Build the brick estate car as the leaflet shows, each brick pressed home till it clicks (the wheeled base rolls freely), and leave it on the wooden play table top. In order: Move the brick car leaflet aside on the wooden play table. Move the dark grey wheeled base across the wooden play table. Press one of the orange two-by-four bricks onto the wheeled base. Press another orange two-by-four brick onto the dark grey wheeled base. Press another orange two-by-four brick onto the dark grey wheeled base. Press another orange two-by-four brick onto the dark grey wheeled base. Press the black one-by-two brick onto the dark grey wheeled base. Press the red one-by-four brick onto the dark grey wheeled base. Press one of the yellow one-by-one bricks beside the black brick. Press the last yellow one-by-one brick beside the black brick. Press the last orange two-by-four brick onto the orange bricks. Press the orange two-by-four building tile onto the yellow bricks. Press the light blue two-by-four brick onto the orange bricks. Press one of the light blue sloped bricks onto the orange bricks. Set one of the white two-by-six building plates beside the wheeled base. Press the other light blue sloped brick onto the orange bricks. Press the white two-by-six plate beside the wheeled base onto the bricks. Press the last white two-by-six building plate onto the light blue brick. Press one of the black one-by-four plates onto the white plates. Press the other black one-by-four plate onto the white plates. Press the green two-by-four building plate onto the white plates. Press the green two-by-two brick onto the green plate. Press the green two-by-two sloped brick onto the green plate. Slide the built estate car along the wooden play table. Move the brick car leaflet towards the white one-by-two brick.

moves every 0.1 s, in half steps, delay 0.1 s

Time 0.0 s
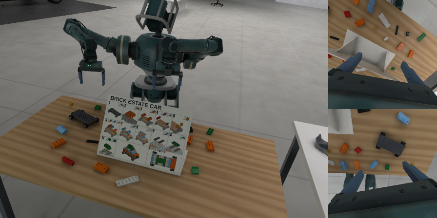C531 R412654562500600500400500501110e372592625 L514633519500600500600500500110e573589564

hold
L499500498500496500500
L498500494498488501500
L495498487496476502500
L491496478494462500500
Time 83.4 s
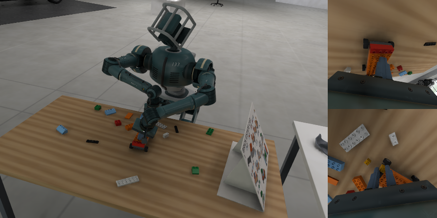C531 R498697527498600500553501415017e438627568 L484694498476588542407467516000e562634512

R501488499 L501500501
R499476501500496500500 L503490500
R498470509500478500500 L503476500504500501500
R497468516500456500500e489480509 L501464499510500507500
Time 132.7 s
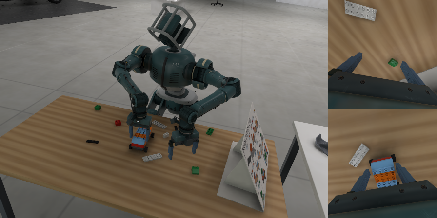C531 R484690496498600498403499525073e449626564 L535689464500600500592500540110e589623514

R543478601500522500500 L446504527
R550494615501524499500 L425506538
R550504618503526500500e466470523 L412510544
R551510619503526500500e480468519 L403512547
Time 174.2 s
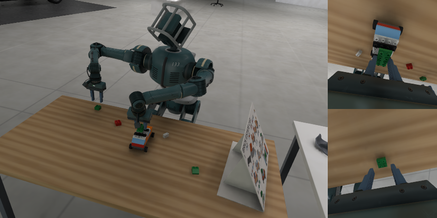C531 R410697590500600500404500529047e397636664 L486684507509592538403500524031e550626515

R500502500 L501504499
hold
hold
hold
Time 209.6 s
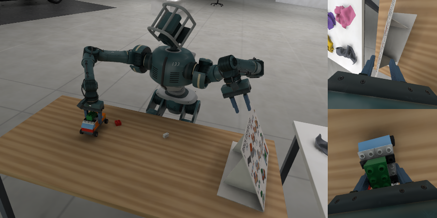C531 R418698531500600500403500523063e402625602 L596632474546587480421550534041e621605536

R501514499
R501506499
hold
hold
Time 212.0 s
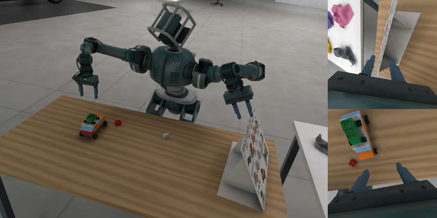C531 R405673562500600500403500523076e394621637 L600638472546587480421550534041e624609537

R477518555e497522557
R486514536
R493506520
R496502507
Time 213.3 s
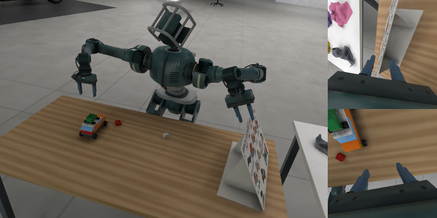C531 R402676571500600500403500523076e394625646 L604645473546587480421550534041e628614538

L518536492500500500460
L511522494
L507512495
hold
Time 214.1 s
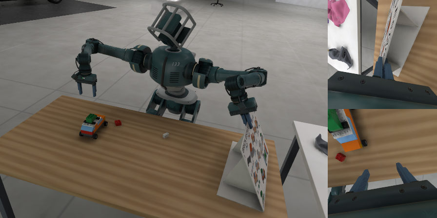C531 R402676571500600500403500523076e394625646 L607651471546587480421550534003e629617539

R500490500 L500490500
R500484500 L499478501
L493454502500502500500
R500502500 L479438505499508499500e486468501
R500512500 L444436514499520499500
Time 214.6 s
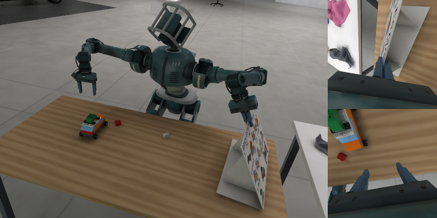C531 R402674571500600500403500523076e394624646 L606645472545587481421549536003e628613538

R499514501 L410450522499534499500
R499508501 L384472527499544499500
L374490529500546500500
L370500531500548500500e462466485
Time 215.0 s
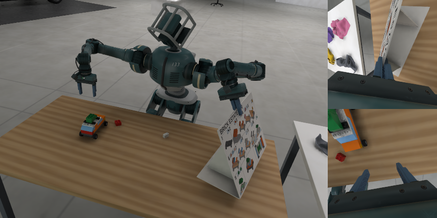C531 R402676571500600500403500523076e394625646 L586636476538587469433549555003e622607536

L370502531500548500500e457462485
R500502500 L369500532499548499500e451464483
L369500532499548499500e444468479
L369500532499548499500e440470480
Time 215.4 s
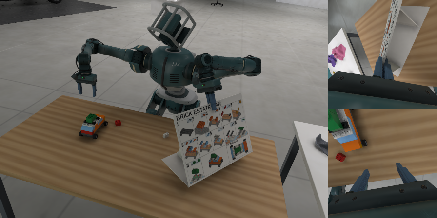C531 R402676571500600500403500523076e394625646 L558637483525587458456549575003e612599533

L369500532500548500500e434470481
L369500532500548500500e430472482
L370498531500548500500e427476482
L370498533497546500500e424482485
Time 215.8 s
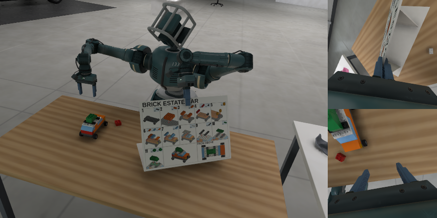C531 R402676571500600500403500523076e394625646 L530637489509587452485549586003e597594529

L370500533497546500500e421486486
L373510533499546501500e421494486
L381522530499544501500e427502485
L415544523497532500500e445512486
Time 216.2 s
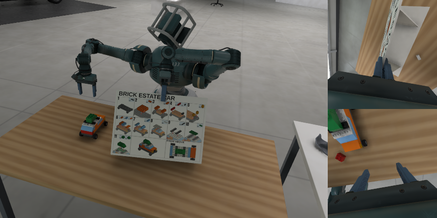C531 R402676571500600500403500523076e394625646 L503639497492587452515549586003e581592525

L452558511497516500500e468518485
L483554504500506500500e487518488
L494538500e494512492
L500520500
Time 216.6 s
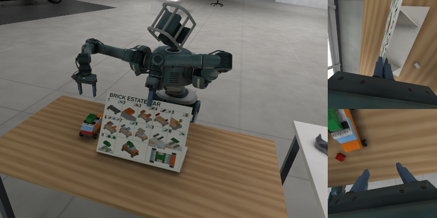C531 R402676571500600500403500523076e394625646 L494649499486587453525549583003e576596523

L501508499
hold
R500500500 L501504499
hold
hold
L500500500500500500500
hold
hold
hold
L500498500
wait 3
L500500500500500500513
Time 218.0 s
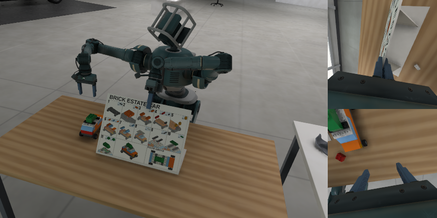C531 R402676571500600500403500523076e394625646 L494651499485587452525550583003e576596523

hold
hold
hold
L501498501500500500524
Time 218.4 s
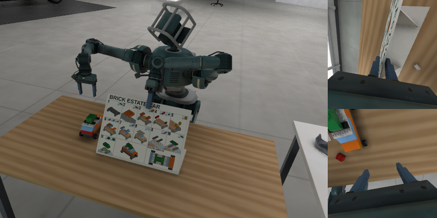C531 R402676571500600500403500523076e394625646 L494651499485587452525550583016e576596523

L503488508
L507472517
L508456526
L510448531
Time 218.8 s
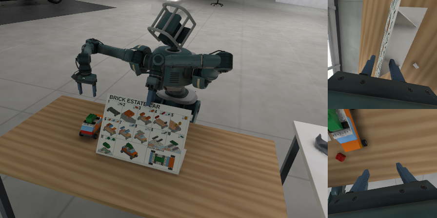C531 R402676571500600500403500523076e394625646 L495645502485587452524550583040e578594524

L507456525
L505470515
L503486506
hold
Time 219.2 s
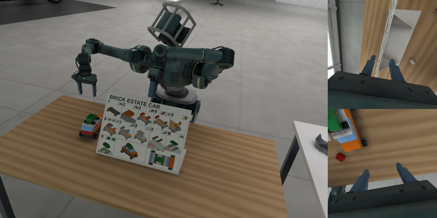C531 R402676571500600500403500523076e394625646 L496638506485587452524550583040e579591526

hold
L505498507500500500540
L513494515
L525488526
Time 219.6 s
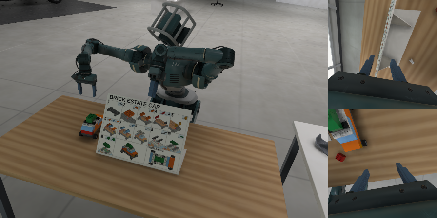C531 R402676571500600500403500523076e394625646 L497638508485587452525550583055e580591527

L534484536
L543480545e536484519
L548478551
L545478546
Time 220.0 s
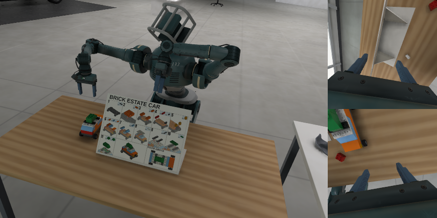C531 R402676571500600500403500523076e394625646 L506634517485586452524550583080e588588530

L534484536
L521490522
L512494514
hold
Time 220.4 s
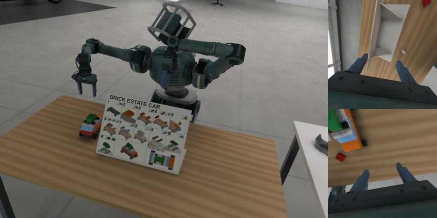C531 R402676571500600500403500523076e394625646 L511631522485587452524550583080e592587532

hold
hold
hold
hold
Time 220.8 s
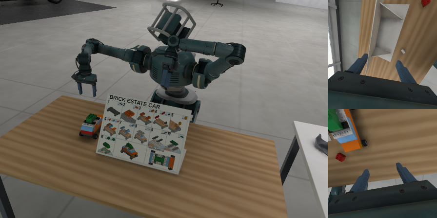C531 R402676571500600500403500523076e394625646 L511631523485587452524550583080e592587532

hold
hold
hold
hold
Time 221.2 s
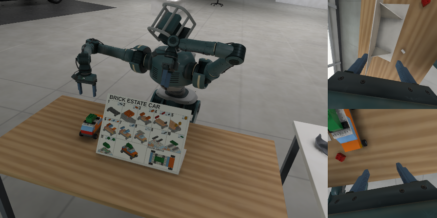C531 R402676571500600500403500523076e394625646 L511631522485587452524550583080e592587532

done
